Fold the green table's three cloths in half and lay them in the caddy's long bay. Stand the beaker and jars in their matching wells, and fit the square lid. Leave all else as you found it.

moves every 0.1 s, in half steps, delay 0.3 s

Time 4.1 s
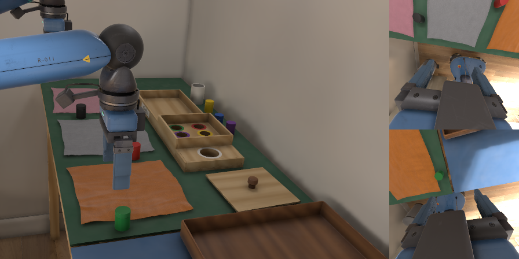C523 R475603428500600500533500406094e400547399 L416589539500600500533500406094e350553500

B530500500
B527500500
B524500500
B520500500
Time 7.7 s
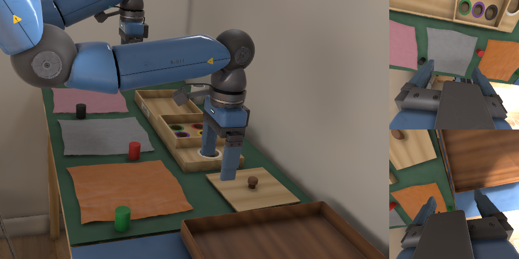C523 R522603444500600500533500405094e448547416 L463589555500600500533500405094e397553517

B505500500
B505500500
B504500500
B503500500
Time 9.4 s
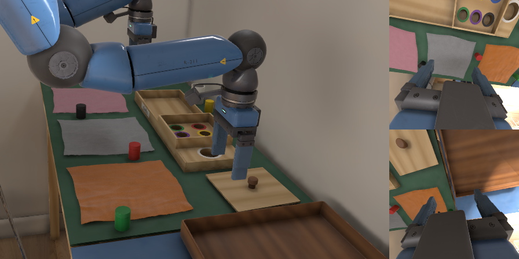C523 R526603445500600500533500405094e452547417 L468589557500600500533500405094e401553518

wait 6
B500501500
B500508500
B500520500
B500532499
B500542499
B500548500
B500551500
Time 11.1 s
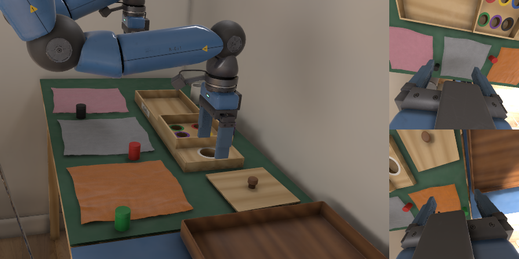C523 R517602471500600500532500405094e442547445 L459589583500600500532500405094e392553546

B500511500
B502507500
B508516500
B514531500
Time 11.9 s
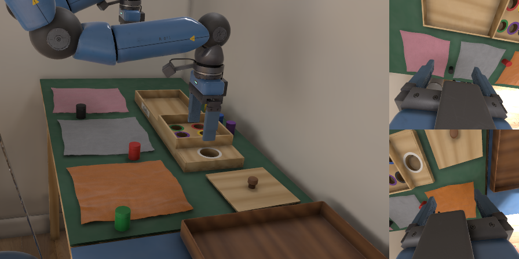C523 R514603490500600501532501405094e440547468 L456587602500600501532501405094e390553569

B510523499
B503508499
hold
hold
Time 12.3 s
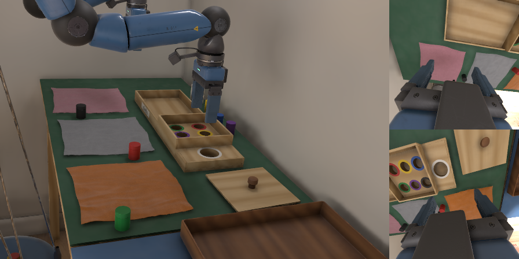C523 R516603516500600499532499405094e441547487 L457590628500600499532499405094e391553588

hold
hold
hold
hold
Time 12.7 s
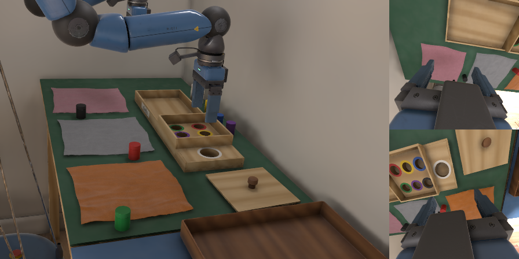C523 R516602512500600501532501405094e441547486 L457588624500600501532501405094e391553587

hold
hold
hold
R490498502500492500500 L496500491500506500500
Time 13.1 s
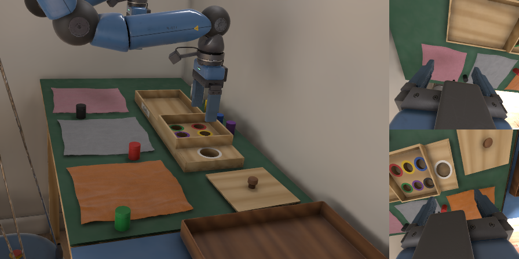C523 R516603515500600500532500405094e441547486 L458589627500600500532500405094e391553588

R480498508500486500496 L493504487500514500496
R473500509500482500500 L491506482500520500500
R470500507500478500493 L490506479500522500493
R467498508500476500500 L488506474500522500500
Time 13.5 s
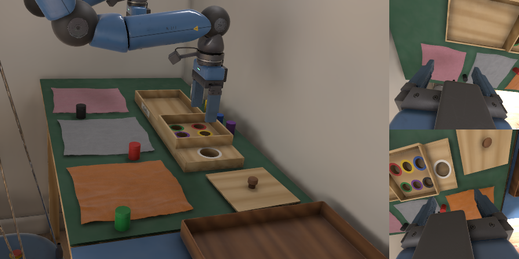C523 R515602514500600500536500407094e439548486 L457589624500600500529500404094e390554587

R463498506500474500496 L488506470500524500497
R462498508500472500500 L487506469500528500500
R460500509500470500496 L485508468500528500497
R456500512500470500500 L486508466500530500500
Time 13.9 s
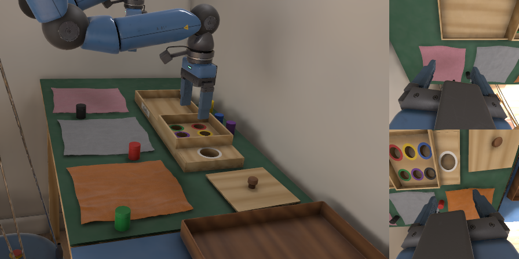C523 R508602516500600500551500414085e433551485 L455590620500600500512500401084e386555584

R456498512500468500497 L486508466500532500496
R454498511500466500500 L484508465500532500500
R452500512499466502496 L483508462500532500497
R452500512499466502500 L484508461500534500500
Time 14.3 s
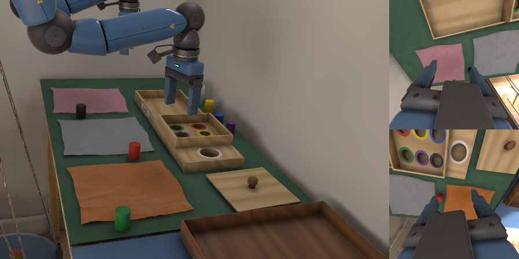C523 R499602518500600500570500428078e426553484 L452592612500600501489500401077e381556580

R453498513500466500496 L485508463500534500496
R452498512502464501500 L483510462497534501500
R452498512502464501497 L483510462497534501497
R453498513500466500500 L484510461500534500500
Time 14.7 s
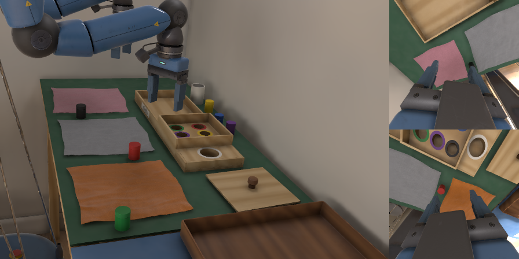C523 R488602521500600500586500449070e418556482 L448594604500600501464501407070e375557577

R454500511500466500497 L485508463500534500496
R454500511500466500500 L485508463500532500500
R454498511500466500496 L485508463500532500497
R456498512500468500500 L486508466500532500500
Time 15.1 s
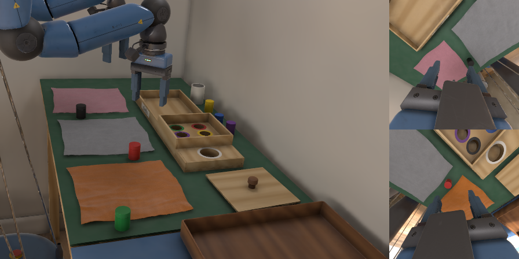C523 R478601524500600500597500475064e412557479 L445596595500600500441500419063e370558574

R459498511500470500500 L485508468500530500497
R462500510499472502500 L487508469500526500500
R463500511499474502495 L487508471498526499500
R465500507502476501500 L488506474498524499500
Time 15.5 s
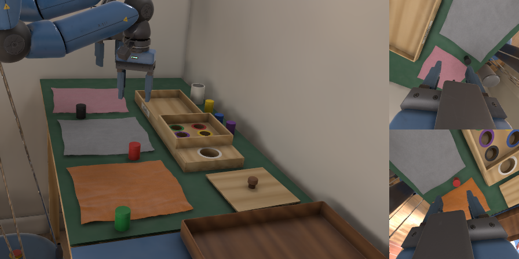C523 R469601526501600500600499497060e407557477 L442598588500600501425500434060e366558573

R470498507502476501500 L490504475500522500496
R472498506500478500500 L491504478500520500500
R475498505500482500497 L492504480500518500500
R479500505500486500500 L493504483500514500500
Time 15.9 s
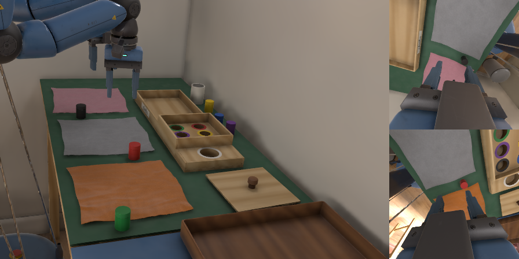C523 R461601528500600500598500518055e403558474 L439600582500600500413500451057e361558573

R484500505500490500500 L495504488500510500500
R492500503500494500500 L496502494499506502500
R497500501
hold
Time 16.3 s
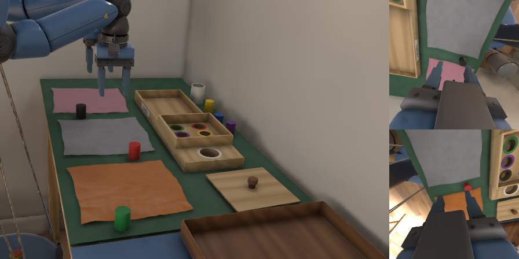C523 R455601529500600500594499533052e401558472 L437601577500600501407501464053e358558573

hold
hold
hold
R500498500
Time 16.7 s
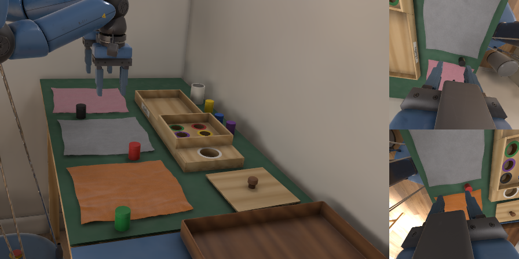C523 R454601530500600500594500534052e401558472 L437601577500600500406500465053e359558573

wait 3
R499504502 L499502502
R499514502e502514501 L499514502e498514499
R500528500e502532501 L500530500e498532499
R500542500e500542500 L500542500e498542499
R500552500e500542500 L500550500e496542500
R500550500e498540499 L500550500e496540500
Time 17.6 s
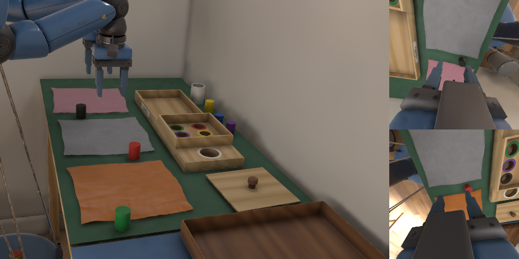C523 R454603530500600500594500534052e401561472 L437603577500600500406500465053e358561573

R500542500e500540500 L500542500e498540499
R500536500e500540500 L500536500e500540500
R500536500e500540500 L500536500e500540500
R500538500e500540500 L501538498e498540499
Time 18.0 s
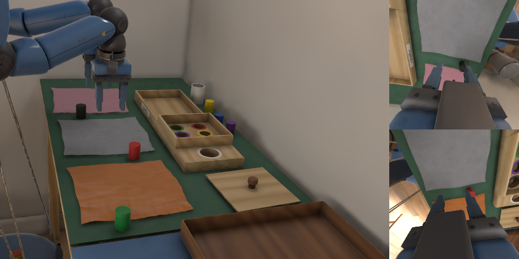C523 R454614530500600500594500534052e401570471 L437614577500600500406500465053e358570573

R500540500e500540500 L501540498e498540499
R500536500e502540501 L500534500e500540500
R500524500e503538504 L500522500e500538500
L500510500
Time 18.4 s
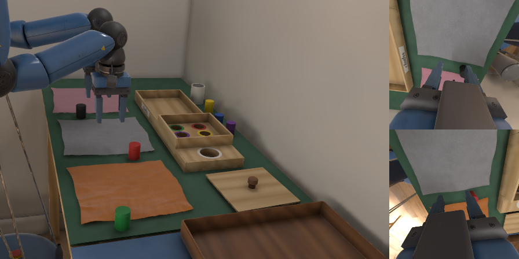C523 R454623530500600500594500534052e401579471 L437623577500600500406500465053e358579573

hold
hold
hold
R498502499
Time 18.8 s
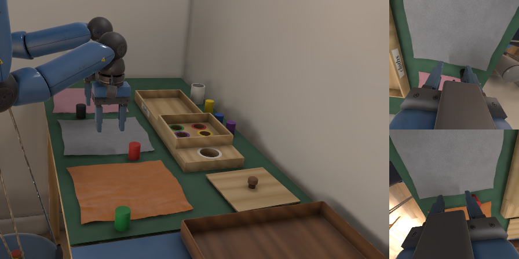C523 R454627530500600500594500534052e401584472 L437627577500600500406500465053e359584573

R498512499 L499510502
R500522500 L499522502
R500530500 L499530502
R499534502 L502534501
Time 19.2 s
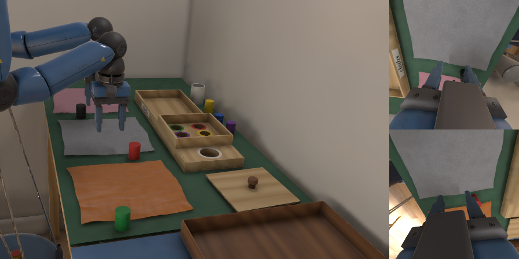C523 R454628530500600500594500534052e401584471 L437628577500600500406500465053e358584573

R497534501499500502500 L502534501499500497500
R498534499 L499534502
R500528500 L499530502
R500524500 L500522500
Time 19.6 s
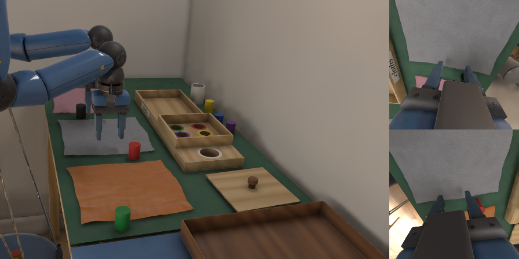C523 R454635530500600500594500534052e401584471 L437635577500600500406500465053e357584573

R500518500 L500516500
R500514500 L500514500
R500510500 L500512500
R500508500 L500508500
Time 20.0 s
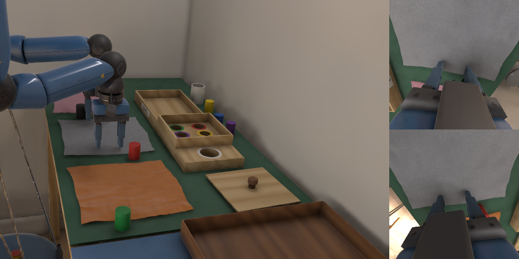C523 R454641530499600500594501534052e400584471 L437641577501600500406500465053e357583573

R499506502 L500506500
R499504502 L500504500
R500502500
L500502500500502500497
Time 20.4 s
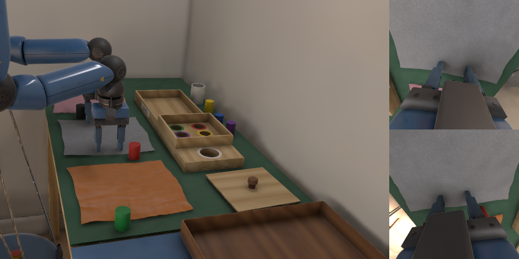C523 R453643530499600500594501534052e400584471 L437643577501600500406501465053e357583573

L500502500500502500496
L500500500500500500509
hold
hold
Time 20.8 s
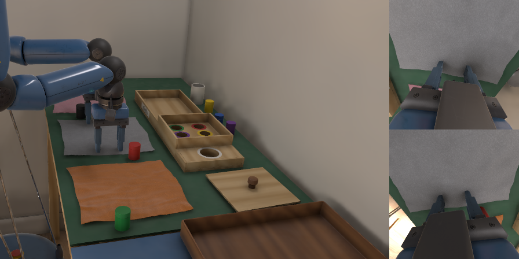C523 R453643530500600500594500534052e400584471 L437643577501600500406500466053e357583573

hold
hold
hold
R500502500 L500502500
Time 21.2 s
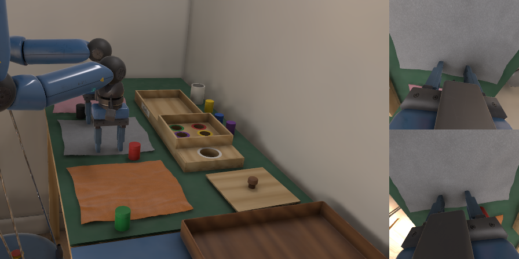C523 R453643530500600500594500534052e400584471 L437643577501600500406500466052e357583573

R500504500 L500504500
hold
R500506500 L500506500
hold
hold
R500506500500500500495 L500506500500500500495
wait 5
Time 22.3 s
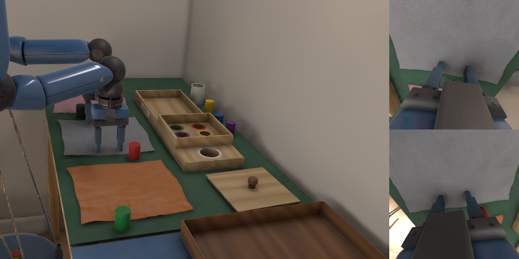C523 R453643530500600500594500534052e400584471 L437643577500600500406500466052e357583573

R500506500500500500494 L502506501500500500494
hold
hold
hold
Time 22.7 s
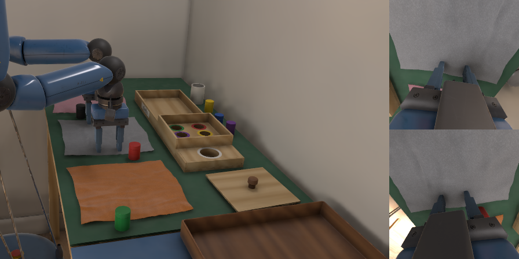C523 R453643530500600500594500534047e400584471 L437643577500600500406500466047e357583573

R500506500502500501495 L502506501500500500494
hold
R503506499500500500497
hold
R502506501500500500496 L502506501498500499495
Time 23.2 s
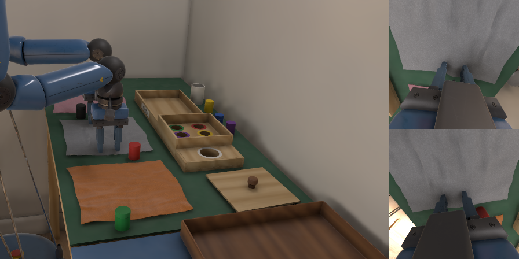C523 R453643530500600500594500534037e400584471 L437643577500600500406500466037e357584573

hold
L502506501500500500497
hold
R502506501500500500494 L500506500500500500496
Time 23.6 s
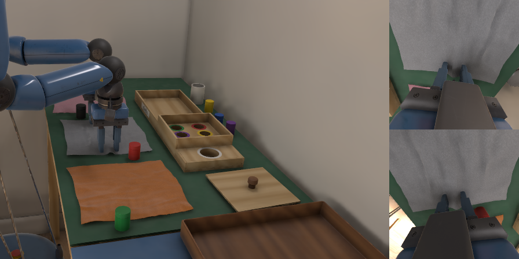C523 R453643530500600500594500534032e400584471 L437643577500600500406500466032e357583573

hold
hold
hold
R500506500500500500494 L502506501500500500494
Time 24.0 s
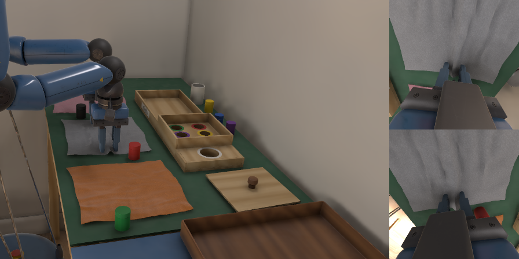C523 R453643530500600500594500534026e400584471 L437643577500600500406500466027e357584573

hold
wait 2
R500506500502500501494 L502506501500500500494
hold
R503506499
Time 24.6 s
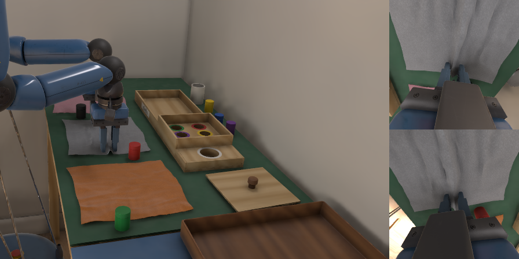C523 R453643530500600500594500534021e400584471 L437643577500600500406500466021e357584573

hold
R503506499500500500495 L500506500498500499494
hold
R502506501500500500497 L500506500500500500500
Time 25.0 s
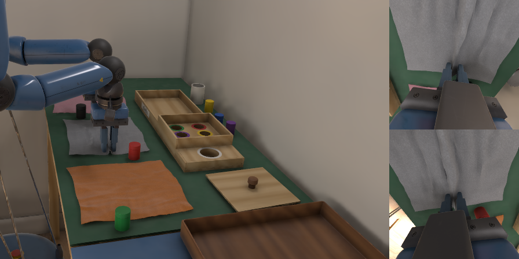C523 R453643530500600500594500534016e400584471 L437643577500600500406500466016e357584573

hold
R500506500500500500495 L500506500500500500495
L500506500500500500495
hold
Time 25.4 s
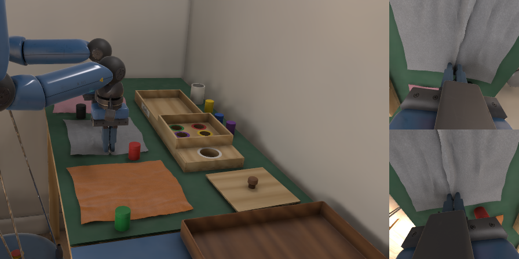C523 R453643530500600500594500534007e400584471 L437643577501600500406501466010e357583573

hold
hold
L500506500499500502490
hold
hold
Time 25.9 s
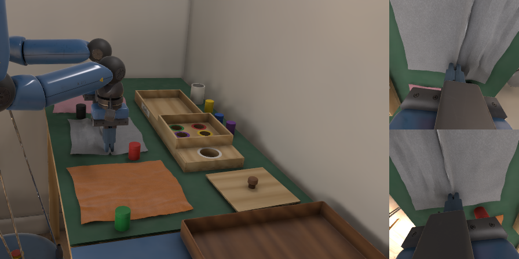C523 R453643530500600500594500534002e400584471 L437643577501600500406501465004e357583573

hold
hold
L499506502
hold
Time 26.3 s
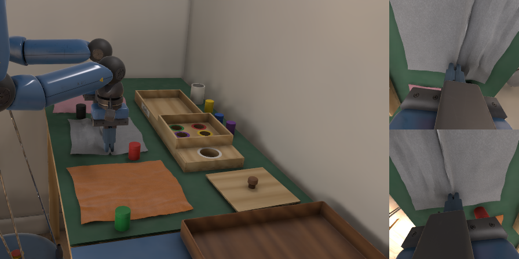C523 R453643530500600500594500534002e400584471 L437643577500600500406500465003e357584573

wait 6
R500498500 L499498502
R501488498 L499488502
R503478499 L499480502
R502472501 L497472501
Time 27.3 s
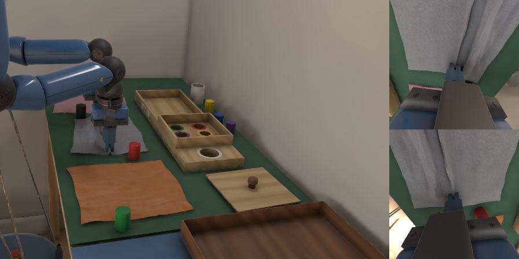C523 R453643530500600500594500534002e400584471 L437643577500600500406500465002e357584573

R500470500 L498468499
R500468500 L500468500
R502464501 L500464500501500498500
R502460501 L501460503
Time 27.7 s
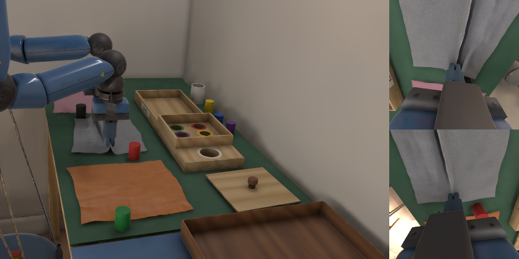C523 R454638530500600500594500534002e400584471 L437638577500600500406500465002e357584573

R504456502500500496500 L501456503502500496500
R504452502501500494500 L503452504502500496500
R504448502503500495500 L503448504503502495500
R504448502503500495500 L504448504503500495500
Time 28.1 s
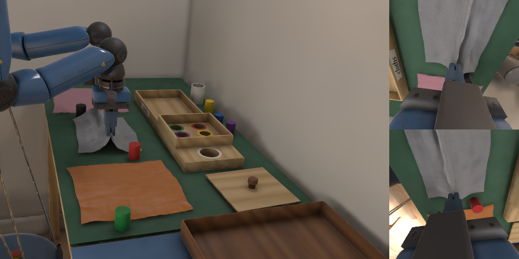C523 R454630531500600501594500534002e401584472 L437630578501600500406501465002e357584573

R504452504501500494500 L504452506504500493500
R505454507502500492500 L504454509504500493500
R508454515503500490500 L506454514504500491500
R509452522504500488500 L509454522504500488500
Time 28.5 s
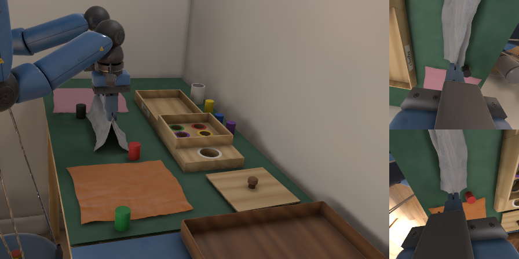C523 R455618531505600502594494534002e402584472 L438618578506600502406506466002e358584573

R511454532505500485500 L510454534505500485500
R513458542506500483500 L513456542506500483500
R514466547505500485500 L513466547507500486500
R515474550504500487500 L514476552506500487500
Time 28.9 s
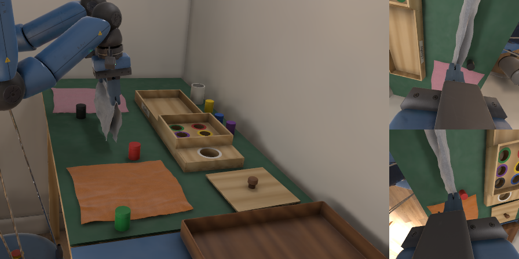C523 R457607536515599506593484534002e404584476 L440606583516599505407517466002e359584573

R517484555504500488500 L518484558505500489500
R518492563503500490500 L520490564504500491500
R523496570504500493500 L521496571504500493500
R525496575503500495500 L524496577504498493500
